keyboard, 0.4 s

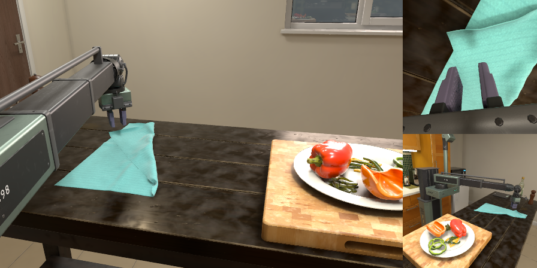R -278 391 1074, 1 100 0, 89 -1 45, 26. Base. Camera 453, 0 38 93, 100 1 0

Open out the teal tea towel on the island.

> a5 s4 q1 j1
